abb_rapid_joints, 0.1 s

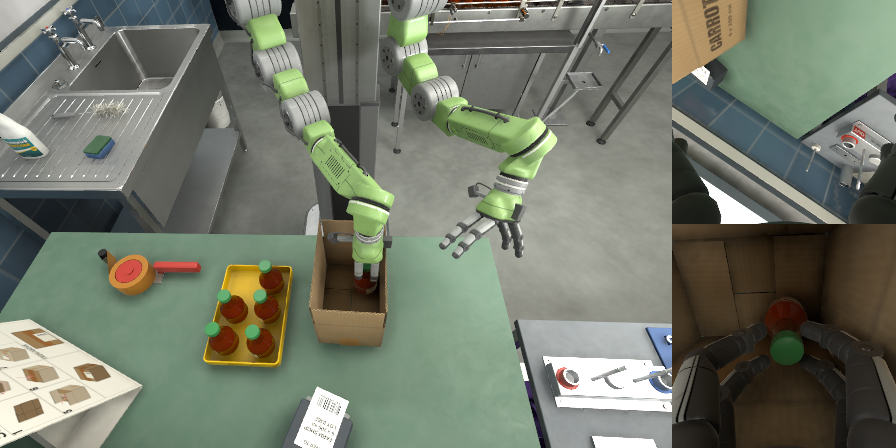R joints -29 38 27 31 40 -119 -108, 589 86 128, 0 0 -100, -100 4 0, 31, tips 18 -23 147, 18 24 147, -18 23 147, -18 -23 147. L joints 27 -10 73 50 61 -104 -54, 612 334 228, 57 -24 -79, -28 84 -46, 126, tips 19 100 127, 18 -102 129, -18 -100 130, -18 102 129. Torso joints 827. Base. Camera 1001 63 897, -57 -6 -82, -4 100 -5
T_ROB_R: MoveAbsJ [-29.2,38.4,26.7,31.2,40.0,-118.7,-108.3], vmax, fine, tool0;
T_ROB_R: g_MoveTo 30.6;
T_ROB_R: Set_thumb [18.2,-23.0,146.9];
T_ROB_R: Set_index [18.4,23.5,146.8];
T_ROB_R: Set_middle [-18.4,23.0,146.8];
T_ROB_R: Set_ring [-18.4,-22.9,146.8];
T_ROB_L: MoveAbsJ [26.9,-10.1,73.1,49.7,61.1,-104.2,-54.2], vmax, fine, tool0;
T_ROB_L: g_MoveTo 126.1;
T_ROB_L: Set_thumb [18.5,100.1,127.3];
T_ROB_L: Set_index [18.4,-102.4,128.6];
T_ROB_L: Set_middle [-18.4,-100.0,130.1];
T_ROB_L: Set_ring [-18.4,102.2,128.8];
Set_torso [827.5];
Set_base [0.0,0.0,0.0];

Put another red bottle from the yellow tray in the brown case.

T_ROB_R: MoveAbsJ [-29.2,38.1,27.0,31.4,40.2,-119.0,-108.1], vmax, fine, tool0;
T_ROB_R: g_MoveTo 28.5;
T_ROB_R: Set_thumb [18.6,-22.2,147.0];
T_ROB_R: Set_index [18.4,22.3,146.4];
T_ROB_R: Set_middle [-18.4,22.7,146.9];
T_ROB_R: Set_ring [-18.4,-22.2,146.9];
T_ROB_L: MoveAbsJ [26.9,-10.2,73.1,49.8,61.2,-104.2,-54.2], vmax, fine, tool0;
T_ROB_L: Set_thumb [18.5,100.8,126.5];
T_ROB_L: Set_index [18.4,-102.4,128.7];
T_ROB_L: Set_middle [-18.4,-101.7,128.8];
Set_base [-0.1,0.0,0.0];
